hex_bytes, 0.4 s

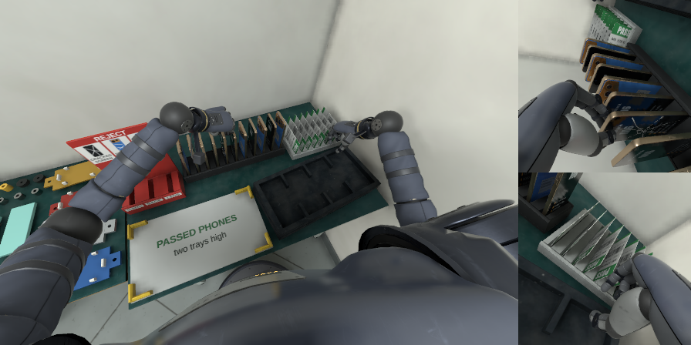R 288 575 473, 0 100 0, -44 0 90, 18, tips 15 24 124, 15 70 125, 6 43 75, -10 40 67, -21 39 60. L -128 492 465, -20 84 50, -94 -1 -35, 5, tips 15 -37 124, 24 -57 125, 7 -57 125, -10 -40 60, -21 -39 54. Base. Camera 674, 0 85 52, 100 0 0

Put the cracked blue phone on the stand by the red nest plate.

800803804800800800CF98008008008008008008008008008008008008008008008187EC5B4800800800FFF8008008008008008008008008008027F67F17FA7F97EC800800800
